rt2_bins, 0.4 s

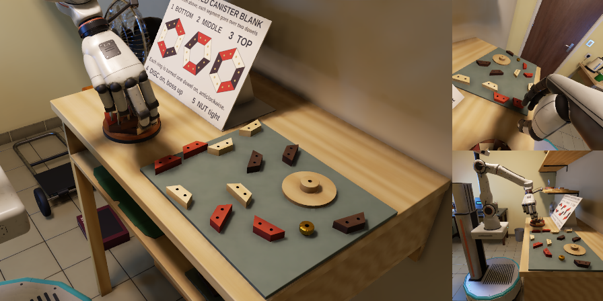R 469 -123 116, 18 -3 -98, -10 -100 2, 34, tips 22 39 177, 34 94 178, 9 94 178, -14 57 90, -30 56 81. Base. Camera 67 -967 661, 50 65 -57, 80 -60 2

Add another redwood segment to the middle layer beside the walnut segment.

0 126 77 98 133 132 150 191 128 128 128 128 128 128 128 128 128 128 128 130 128 128 130 128 128 128
